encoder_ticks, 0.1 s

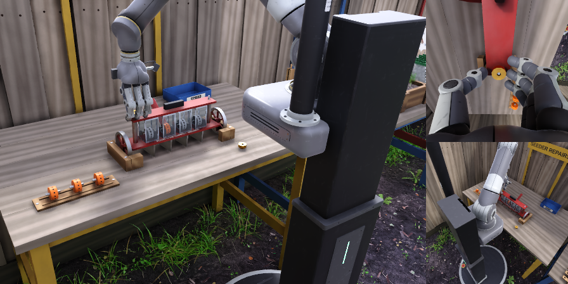R joints -23 43 17 97 -30 49 -147, 530 338 181, 0 0 -100, -100 -4 0, 40, tips 0 -32 176, 30 30 178, 0 31 178, -30 30 178. Torso joints 899. Base. Camera -634 756 719, 74 -48 -47, -52 -85 4
1786,2539,2242,3148,1705,2611,377,40,0,-32,176,30,30,178,0,31,178,-30,30,178,899,0,0,2048

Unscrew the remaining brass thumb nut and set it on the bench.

1758,2533,2204,3150,1744,2604,535,40,0,-32,176,30,30,178,0,30,178,-30,31,178,899,0,0,2048
